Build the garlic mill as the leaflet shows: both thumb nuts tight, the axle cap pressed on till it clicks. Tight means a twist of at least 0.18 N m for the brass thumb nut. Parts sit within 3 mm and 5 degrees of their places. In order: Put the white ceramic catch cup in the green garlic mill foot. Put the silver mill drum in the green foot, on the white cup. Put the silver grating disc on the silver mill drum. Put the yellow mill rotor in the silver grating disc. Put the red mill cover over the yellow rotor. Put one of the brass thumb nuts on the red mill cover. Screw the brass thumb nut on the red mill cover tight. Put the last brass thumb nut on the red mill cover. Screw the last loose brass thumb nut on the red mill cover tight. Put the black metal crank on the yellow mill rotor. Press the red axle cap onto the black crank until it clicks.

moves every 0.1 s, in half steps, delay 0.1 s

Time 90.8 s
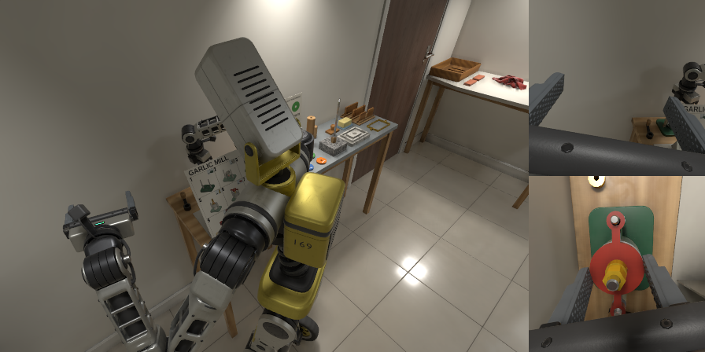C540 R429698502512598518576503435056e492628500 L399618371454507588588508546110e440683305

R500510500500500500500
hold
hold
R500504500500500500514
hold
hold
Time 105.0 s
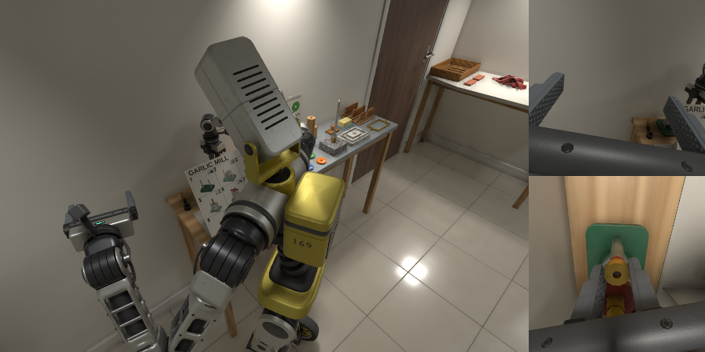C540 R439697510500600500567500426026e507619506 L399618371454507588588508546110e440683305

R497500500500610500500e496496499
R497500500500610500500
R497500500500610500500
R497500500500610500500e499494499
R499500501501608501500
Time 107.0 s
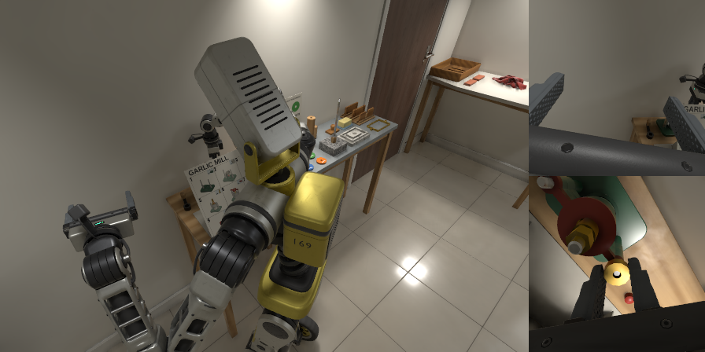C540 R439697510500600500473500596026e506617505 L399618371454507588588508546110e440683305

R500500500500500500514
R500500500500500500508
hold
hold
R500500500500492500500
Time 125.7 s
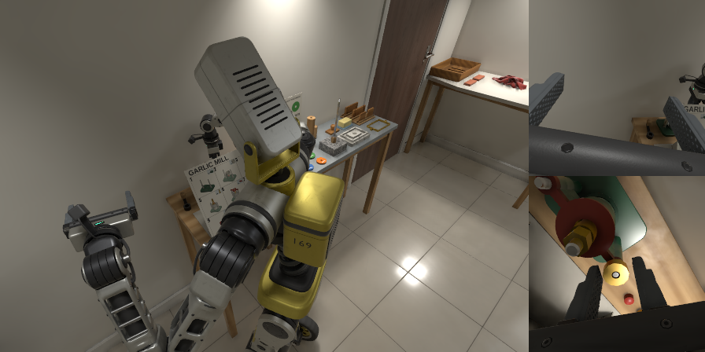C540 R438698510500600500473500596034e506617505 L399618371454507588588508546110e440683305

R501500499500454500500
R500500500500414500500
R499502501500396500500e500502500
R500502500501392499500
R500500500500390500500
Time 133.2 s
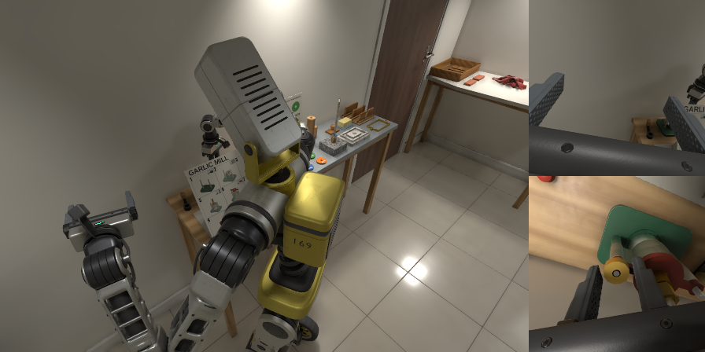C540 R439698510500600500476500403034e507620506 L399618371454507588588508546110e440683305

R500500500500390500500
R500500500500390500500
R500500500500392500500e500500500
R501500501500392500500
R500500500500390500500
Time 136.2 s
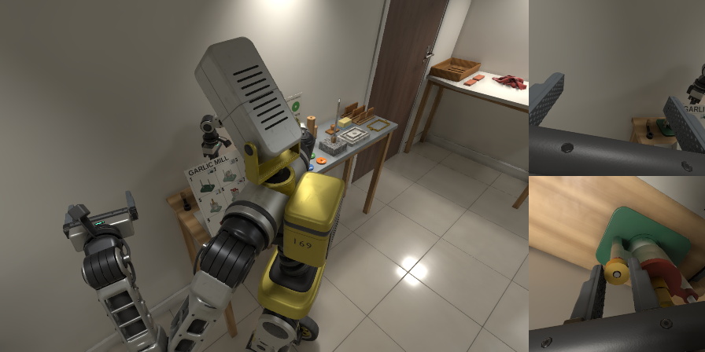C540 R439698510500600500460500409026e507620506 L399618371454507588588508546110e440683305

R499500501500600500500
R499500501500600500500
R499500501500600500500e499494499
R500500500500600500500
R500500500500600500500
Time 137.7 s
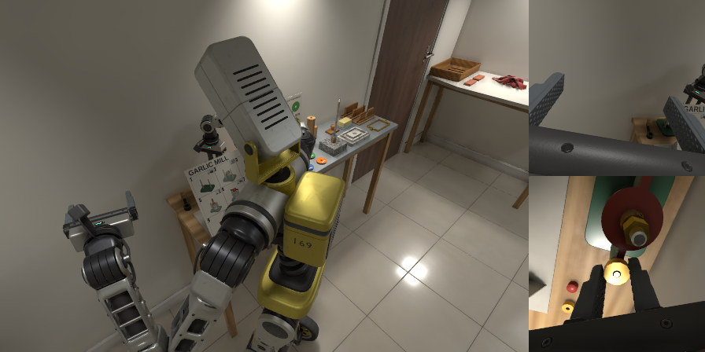C540 R439698510500600500407500537026e506619506 L399618371454507588588508546110e441683305

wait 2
R500500500499528501500
R500500500499552501500
R500500500500538500500
hold
R500500500500502500504
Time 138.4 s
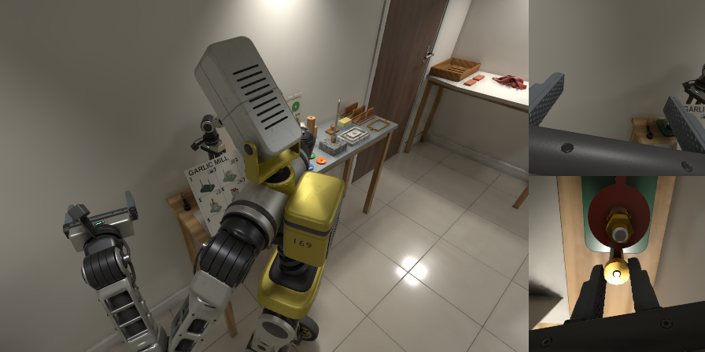C540 R439698510500600500419500559025e507619506 L399618371454507588588508546110e440683305

R500500500500500500500
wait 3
R500500500500544500500e496494499
R500500500500580500500
R497500500500560500504
R499500501500524500504
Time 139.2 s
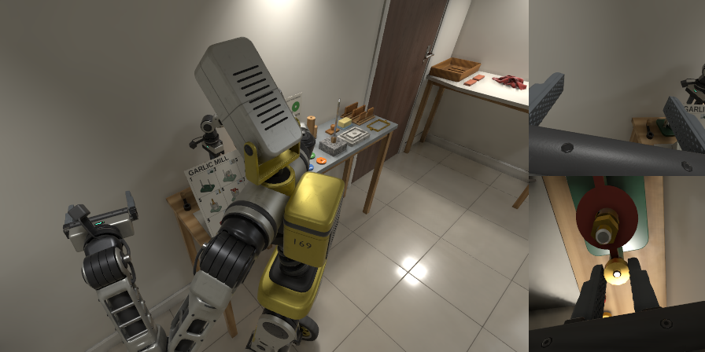C540 R439698510500600500444500583026e506618505 L399618371454507588588508546110e440683305

hold
hold
hold
hold
R500500500500502500514
R500500500500502500509
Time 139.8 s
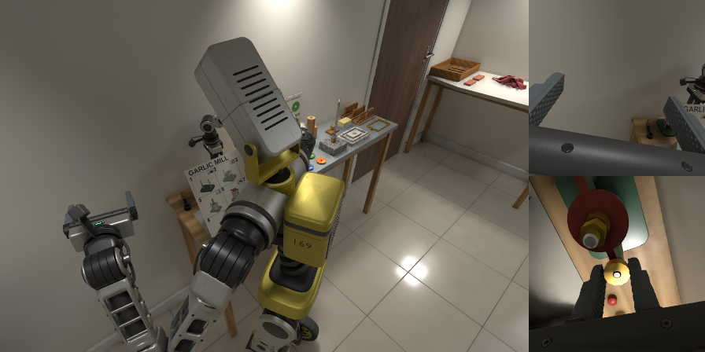C540 R439698510500600500448500586039e506618505 L399618371454507588588508546110e440683305

R500500500
hold
R500500500500474500500
R500498500500430500500
R501496499500400500500e503496500
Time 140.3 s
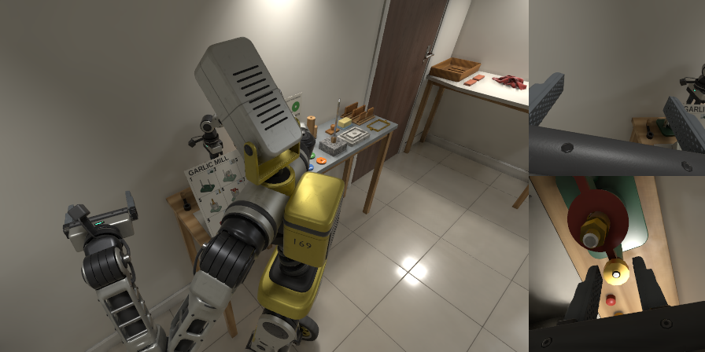C540 R438698510500600500436500577035e506619506 L399618371454507588588508546110e440683305

R501496499500392500500
R500490500500416500500
R501480501500460500500
R500466500500490500500
R500458500
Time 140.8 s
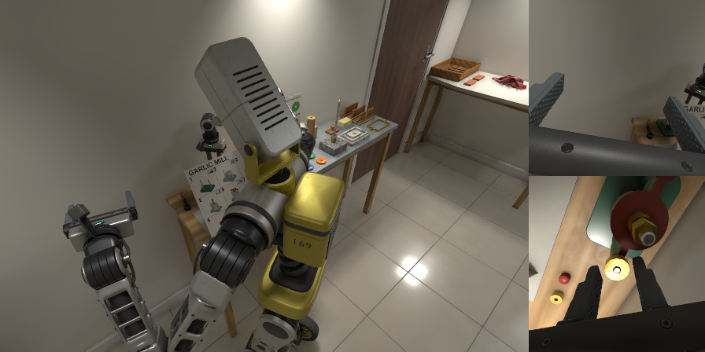C540 R439694510500600500402500520035e508617506 L399618371454507588588508546110e440683305

R499458499
R500466500500500500500
R500478500
hold
R500498500
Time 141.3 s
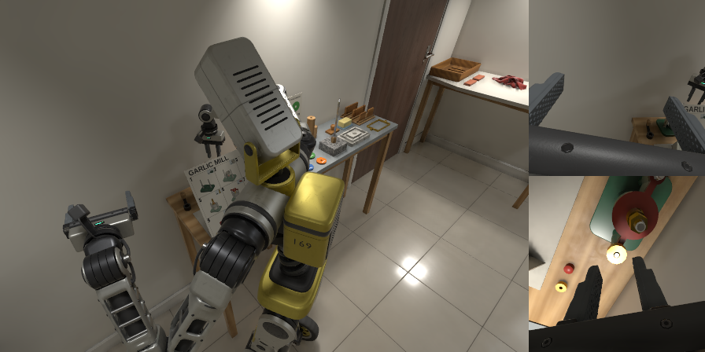C540 R439686510500600500402500519035e509615506 L399618371454507588588508546110e440683305

hold
hold
R518500507497496500505
R538500516496490501500
R560502525493484501500e558502508
R576508530490480501503
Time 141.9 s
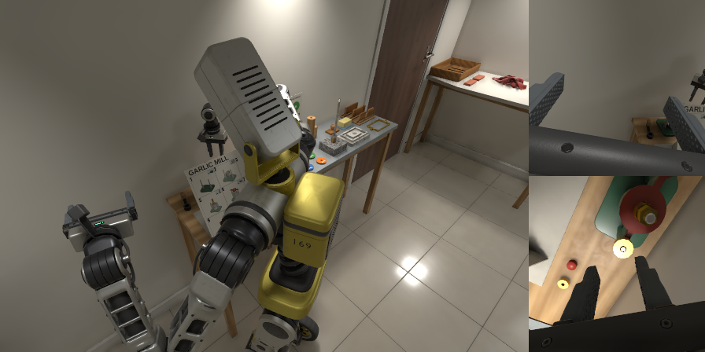C540 R444686512499600498401500514040e517616507 L399618371454507588588508546110e440683305

R584520533489478500500
R588530534487476498500
R586540534487476498500
R580550531487476498500
R573562530487476498500
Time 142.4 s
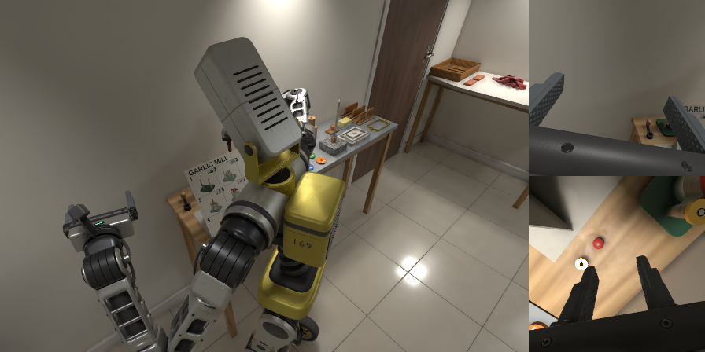C540 R465692520501599488400500495043e532621507 L399618371454507588589508546110e440683305

R566570525489476497504
R553574521490476498500
R541574516490478498497
R528560509493484498500
R515544505496488499500
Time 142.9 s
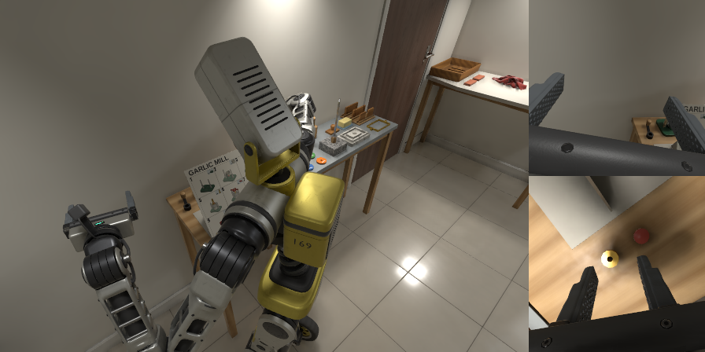C540 R482711526506597477404500473044e535626507 L399618371454507588588508546110e440683305

R506522503
hold
hold
R500520497
R500540497499500499500
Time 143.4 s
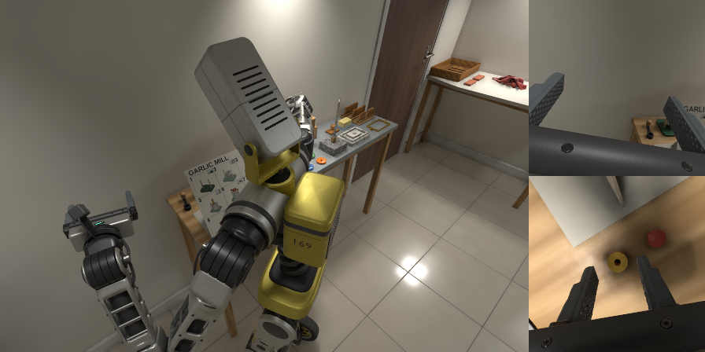C540 R484717527508597476405500468044e532628507 L399618371454507588588508546110e440683305

R501548499
R500542500
R500524500
R500508500
hold
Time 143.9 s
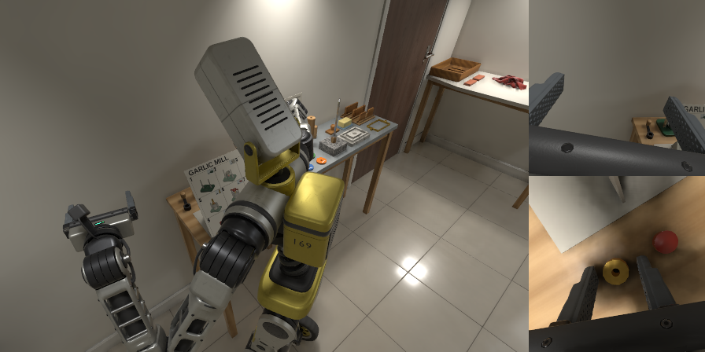C540 R484727527509596475405500468044e527631508 L399618371454507588588508546110e440683305

R500500500500500500460
R500498500500500500460
R500498500500500500468
hold
R500498500
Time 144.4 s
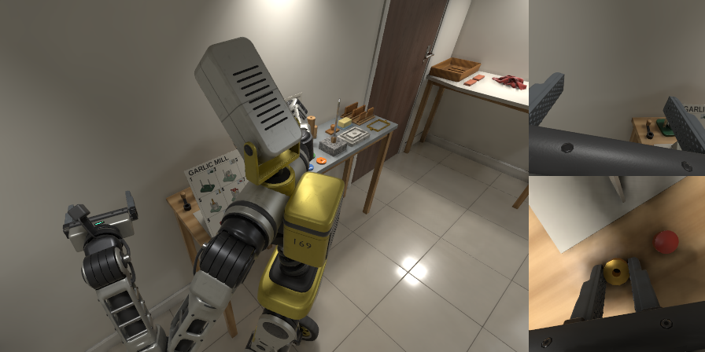C540 R484727527509596475405500468026e528631508 L399618371454507588588508546110e440683305

R500490500
R500478500
R500474500
R500476500
hold
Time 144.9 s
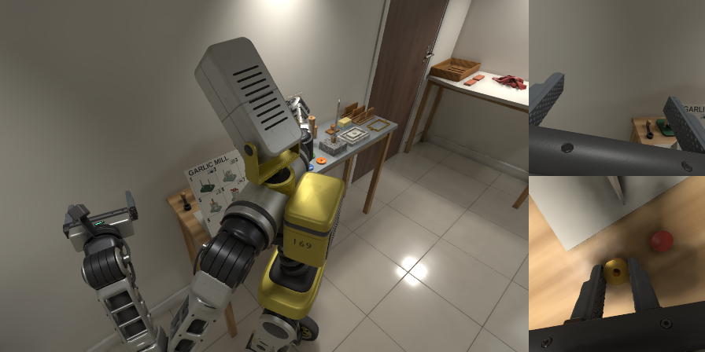C540 R484722527508597475405500468026e530629508 L399618371454507588588508546110e440683305

R499496499
hold
hold
R485488493500490500500
R466476482501480501500
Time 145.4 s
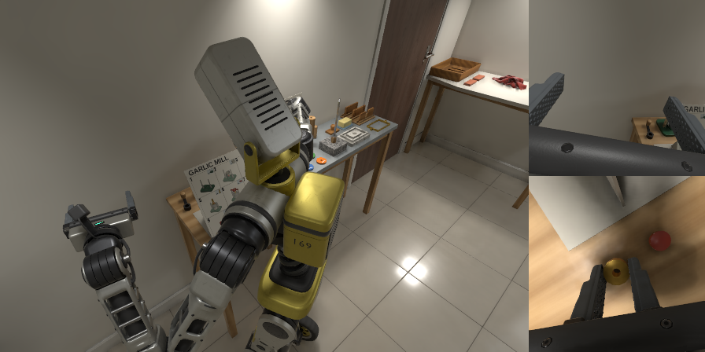C540 R483720526509596475406500465026e530629508 L399618371454507588588508546110e440683305

R452462471503470500500
R448452464500466500500
R447448462500462500500
R448450461500462500500e463478502
R447450459500462500500
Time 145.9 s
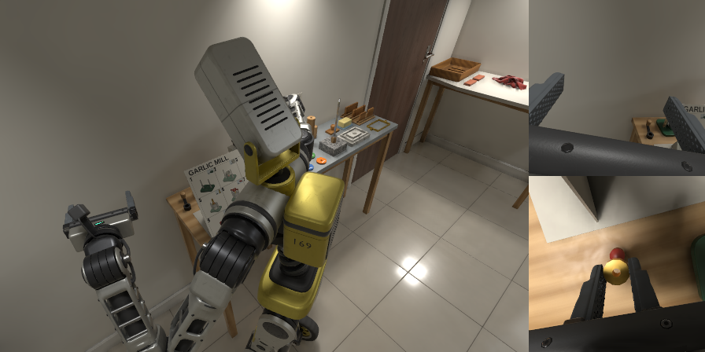C540 R469708517516597481422500437026e523625508 L399618371454507588588508546110e440682305

R447450459499462499500
R448452461499462499500
R448452461500462500500
R447454459500462500500
R446454461500464500500
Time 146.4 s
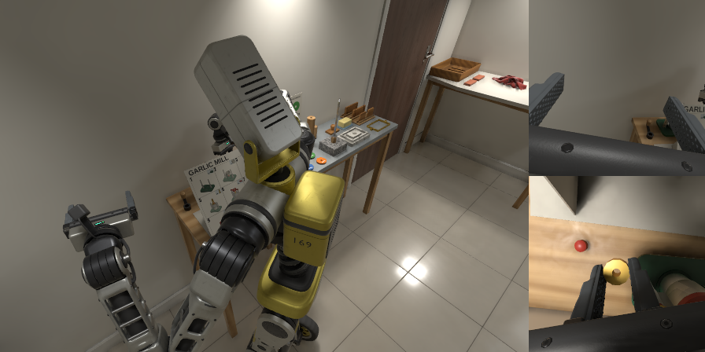C540 R454695506522597488450500413026e511620507 L399618371454507588588508546110e441682305

R444458462500464500500e444478485
R443460464500462500500e440474480
R440464463500462500500
R436470465500462500500
R434482469500462500500
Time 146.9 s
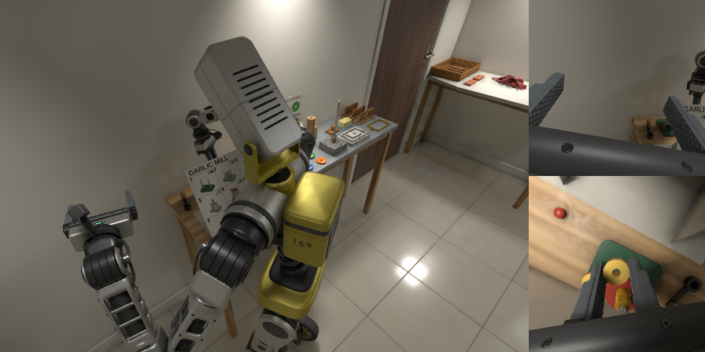C540 R440685497525597495481500402026e498616503 L399618371454507588588508546110e440682305

R431494475500464500500
R434516486500464500500
R438534496500464500500
R453540506500468500500
R470538512501474501500
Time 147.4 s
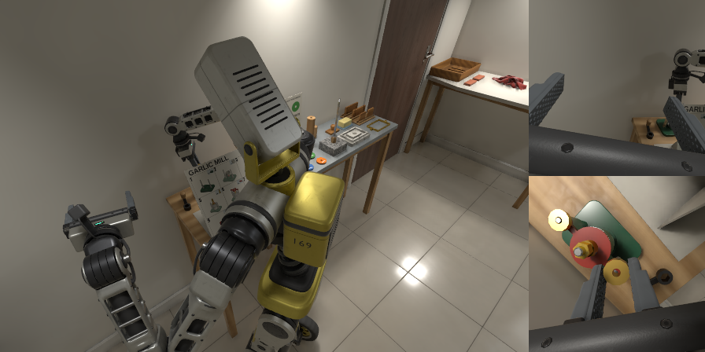C540 R422688492526596504515500401026e480618493 L399618371454507588588508546110e440683305

R486522508501486501500
hold
R500500500
hold
R501502501
R500508503
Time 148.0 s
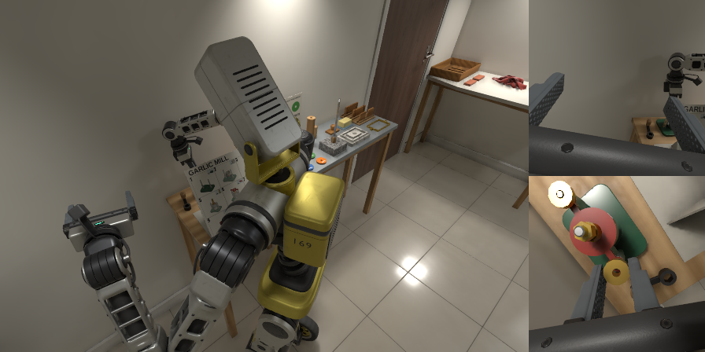C540 R419692494525597507524500403026e476622490 L399618371454507588588508546110e440683305

R500518503
R500522500
R500522500
R500514500
hold
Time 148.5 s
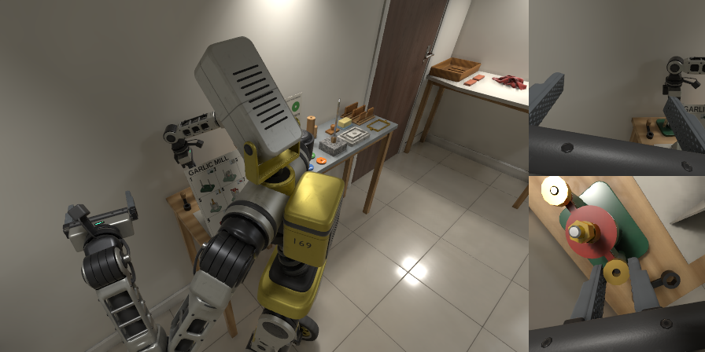C540 R419697494525597506524500403026e475624489 L399618371454507588588508546110e440683305

hold
R501500501500500500514
R501500501500500500510
hold
hold
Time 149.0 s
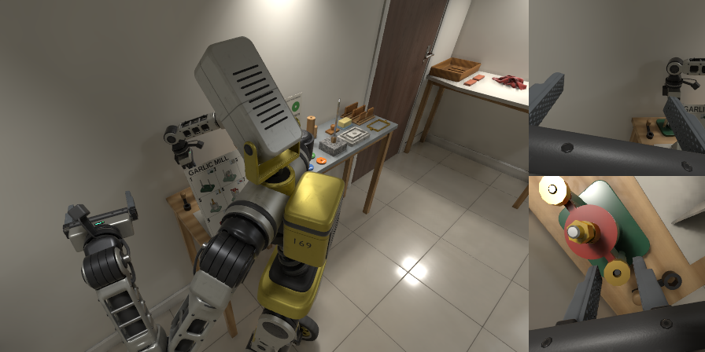C540 R420697494525597507524500403036e475624490 L399618371454507588588508546110e440683305

R499500499499498501500
R499502499496492510500e514488512
R499502501494486517500
R499500501493482521500
R497500500490480524500
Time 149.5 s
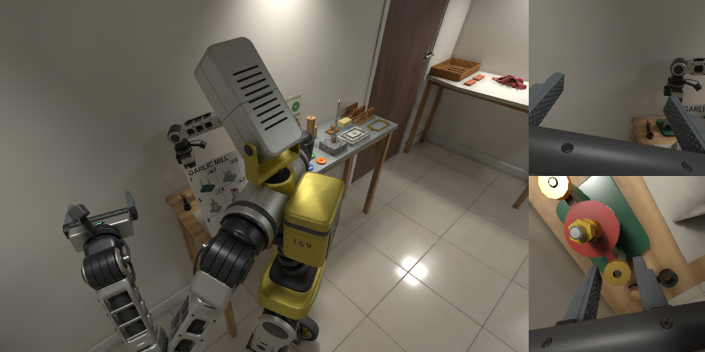C540 R419698494514599504533500406036e481622494 L399618371454507588588508546110e440683305

R499500499491482522500
R500498500494484520500
R499498499496490513500
hold
R500502500
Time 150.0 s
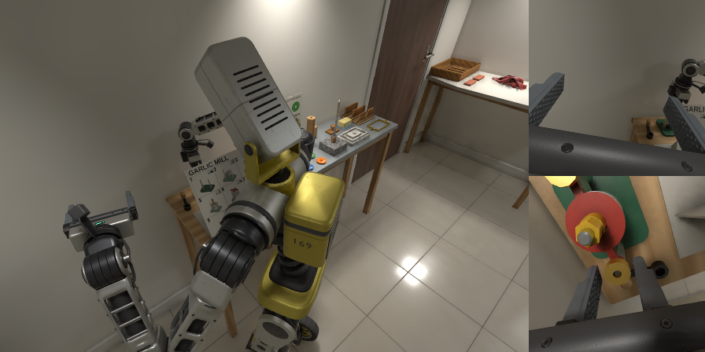C540 R419697494499600500544500410036e488622499 L399618371454507588588508546110e440683305

hold
hold
hold
R500500500500456500503
R500500500501410499500
R500500500501394499495e499500499
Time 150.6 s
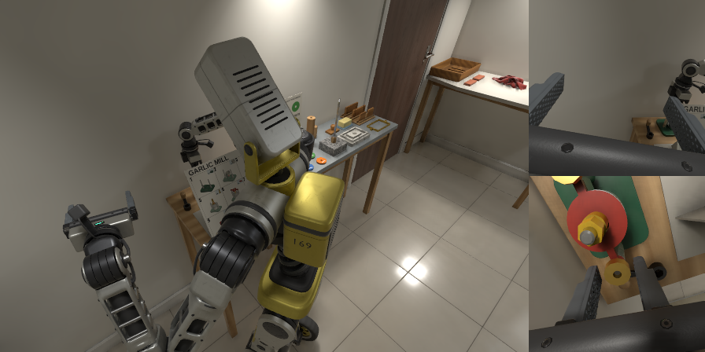C540 R419697494500600500563500423039e489623499 L399618371454507588588508546110e440683305

R499498499500392500500
R499496499500392500500
R500500500500400500500
R500500500500438500500
hold
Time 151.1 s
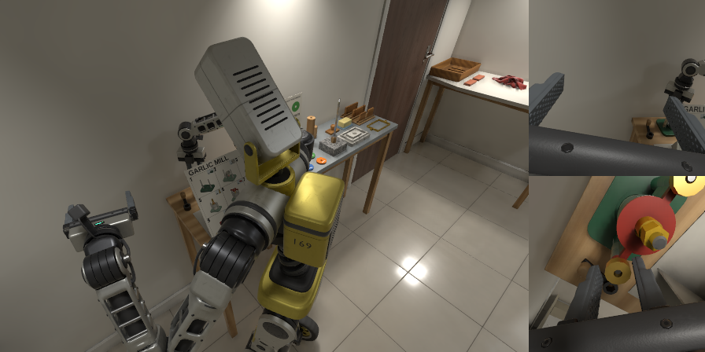C540 R419697494500600500600500501034e489624499 L399618371454507588588508546110e440683305

R500500500
R500500500500500500478
hold
hold
hold
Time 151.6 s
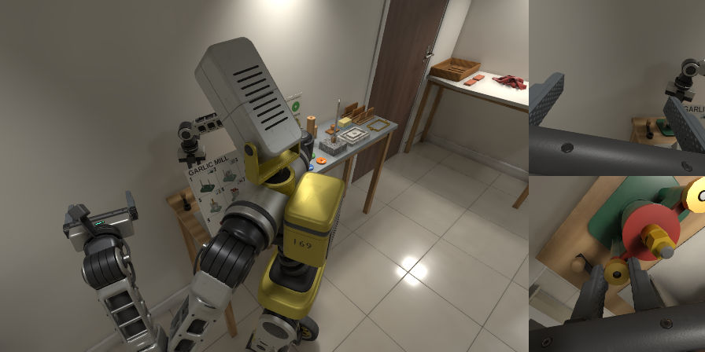C540 R419697494500600500599500510025e489624499 L399618371454507588588508546110e440683305

R497500500500508500500e497490497
R497500500500544500500
R497500500500584500500
R497500500500602500500
R497500500500606500500e501494499
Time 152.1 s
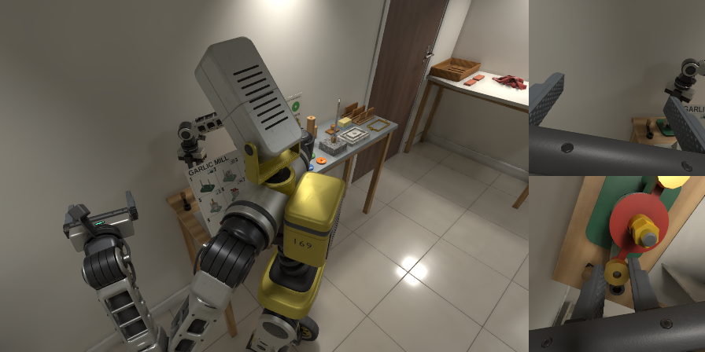C540 R419697494500600500591500460025e488624499 L399618371454507588588508546110e440683305

R497500500500608500500
R497500500501608501500
R497500500501608501500e499492499
R497500500499608501500
R497500500500606503500
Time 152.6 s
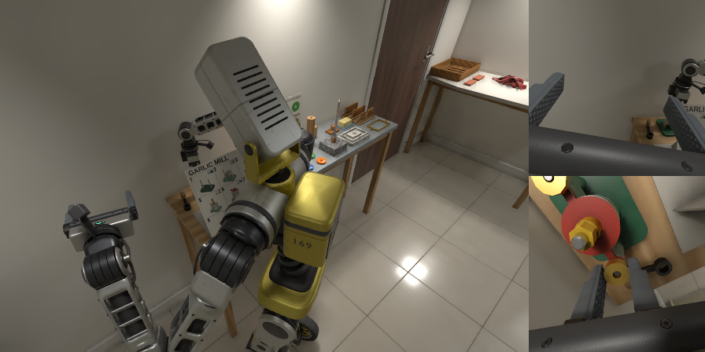C540 R419697494500600500515500401025e488622499 L399618371454507588588508546110e440683305

R497500500501606501500e496496499
R497500500500608500500
R496500501499608501500
R496500501500608503500e499490499
R496500501501608501500
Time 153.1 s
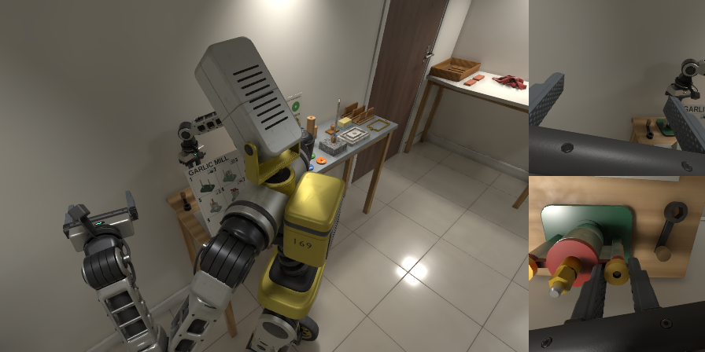C540 R419697494500600500431500427025e488622499 L399618371454507588588508546110e440683305

R497500500500606500500
R497500500500606500500
R499500501501608501500e500496500
R499500501501608501500
R499500501500608500500e497490497
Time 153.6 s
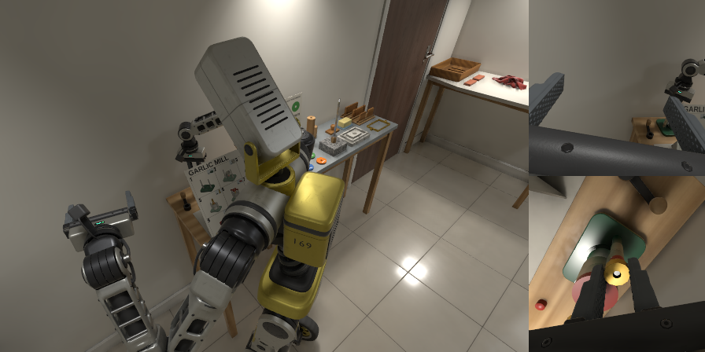C540 R419697494500600500404500529025e487620498 L399618371454507588588508546110e440683305

R499500501500606500500
R499500501501606501500
R499500501501598501500e499492499
R499500501500560500500
R499500501500522500500
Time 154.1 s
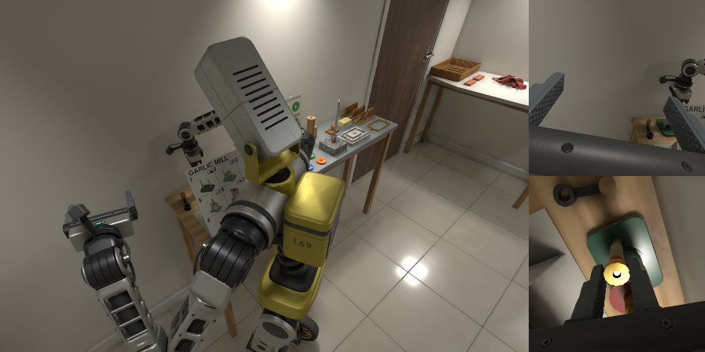C540 R419697494500600500459500591025e487618498 L399618371454507588588508546110e440682305

hold
hold
R499500501501498501514
R499500501501498501509
hold
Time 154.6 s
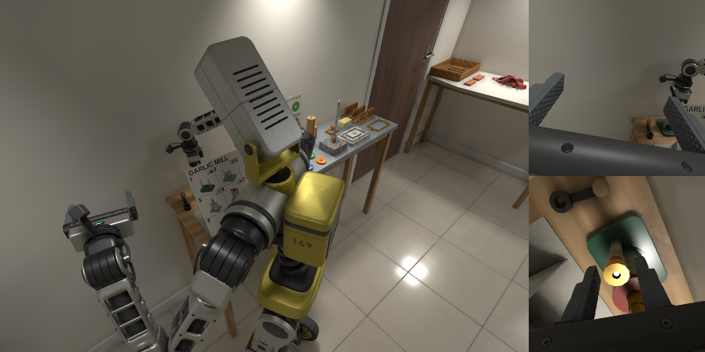C540 R419697494500600500461500592035e487618498 L399618371454507588588508546110e440683305

hold
R501500499499492499500
R500500500499456499500
R500502500500416500500
R500502500500398500500e500502500
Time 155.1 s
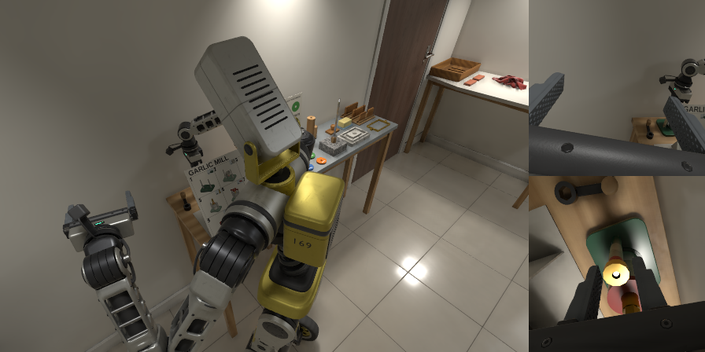C540 R419697494500600500433500575034e487619498 L399618371454507588588508546110e440683305

R500500500500394500500
R499498499500394500500
R501502499500394500500
R500500500500394500500e500502500
R500500500500394500500
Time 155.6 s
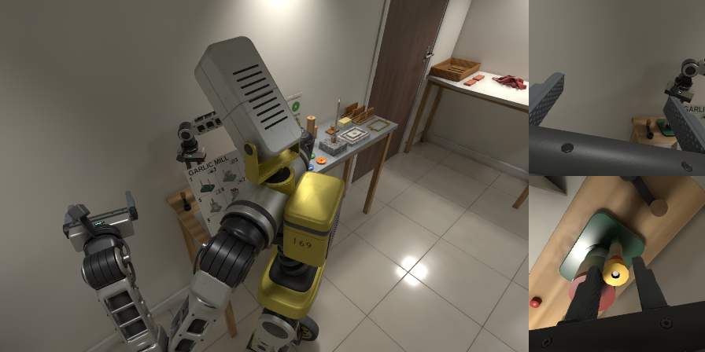C540 R419697494500600500401500484034e488620498 L399618371454507588588508546110e440683305

R500500500500394500500
R501500501500396500500e501502501
R501500501500396500500
R500500500500394500500
R500502500500394500500
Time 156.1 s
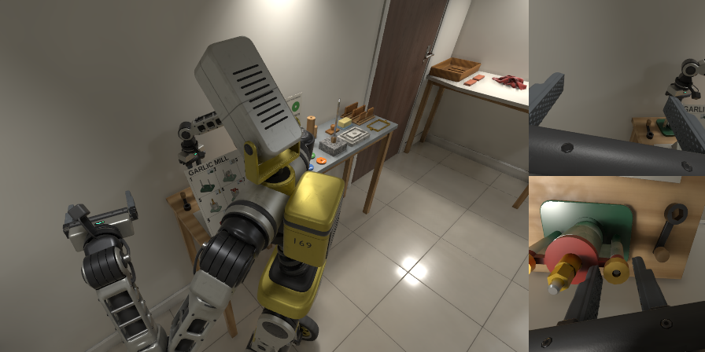C540 R419697494500600500451500413034e488621499 L399618371454507588588508546110e440682305

R499500501500394500500e499498499
R500500500501394499500
R499498499501394501500
R500500500500394500500
R501500501500396500500e500500500
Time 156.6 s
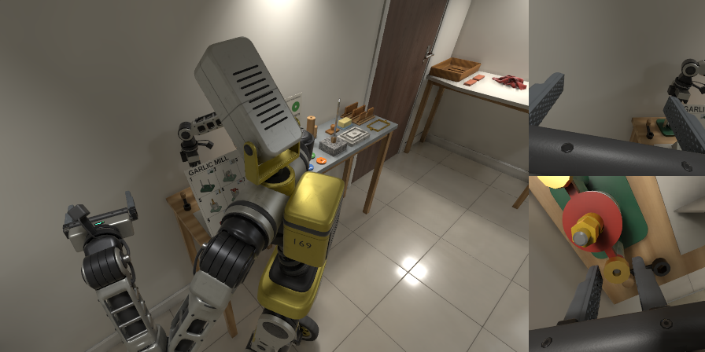C540 R419697494500600500548500412034e488623499 L399618371454507588588508546110e440683305

R499500499500396500500
R499500499500394500500
R500502500500394500500
R501500501500402500500e500500500
R501500501501438501500
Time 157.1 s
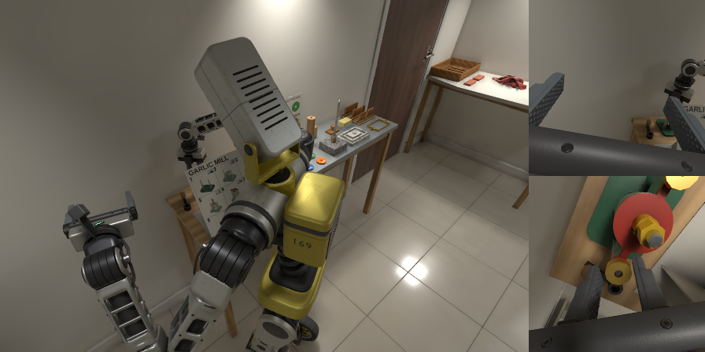C540 R419697494500600500600500501034e488624499 L399618371454507588588508546110e440683305

R499498499501478501500
R500500500
R500500500500500500478
hold
hold
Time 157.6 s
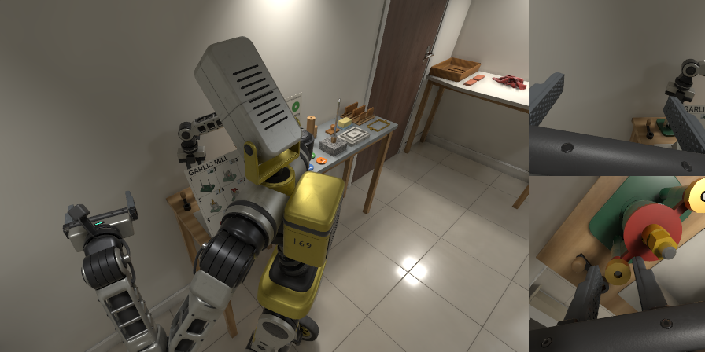C540 R419697494500600500599500511025e489624499 L399618371454507588588508546110e440683305

hold
R497500500500508500500
R497500500500546500500
R497500500500584500500
R497500500500602500500e497492497
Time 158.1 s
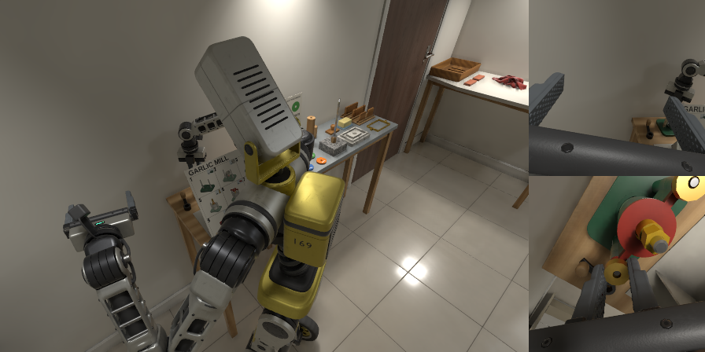C540 R419697494500600500599500487024e489624499 L399618371454507588588508546110e440683305

R497500500500608500500
R497500500500608500500
R497500500500606500500
R497500500499606501500e496494499
R497500500499608501500
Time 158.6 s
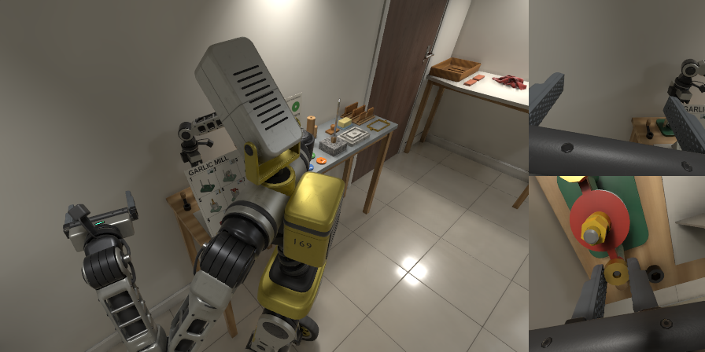C540 R419697494500600500535500406024e488623499 L399618371454507588588508546110e440683305

R497500500500608500500
R497500500500608500500e499498499
R497500500499608501500
R497500500499608501500e499490499
R497500500501608501500
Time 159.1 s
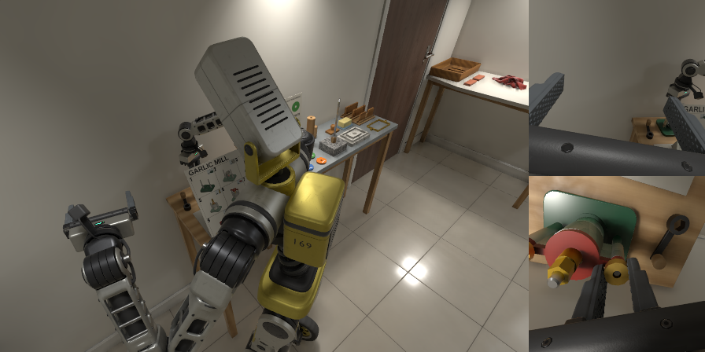C540 R419697494500600500447500415024e488622499 L399618371454507588588508546110e440683305

R497500500501606501500
R497500500499606501500
R499500501499608501500e500496500
R499500501501608501500
R499500501501606501500e496494499
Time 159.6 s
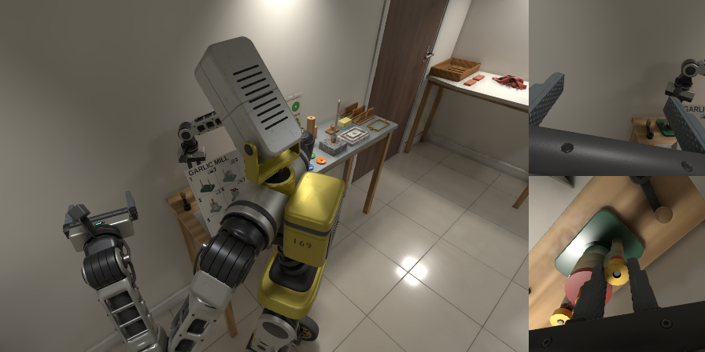C540 R419697494500600500400500499024e488621498 L399618371454507588588508546110e440683305

R497500500500606500500
R499500501500606500500e497490497
R499500501501606501500
R499500501501598501500
R499500501500560500500
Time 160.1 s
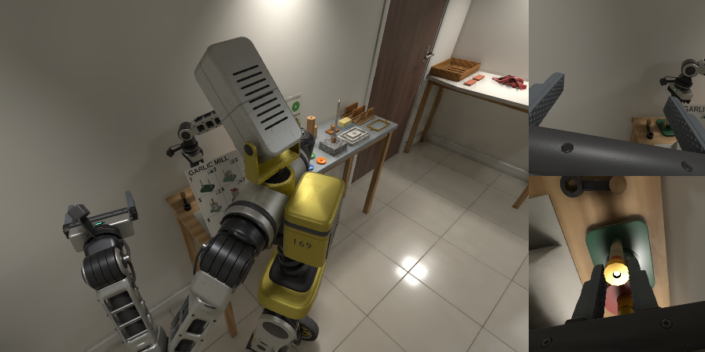C540 R419698494500600500453500588024e487619498 L399618371454507588588508546110e440683305

R499500501500522500500
hold
hold
R499500501501498501514
R499500501501498501510
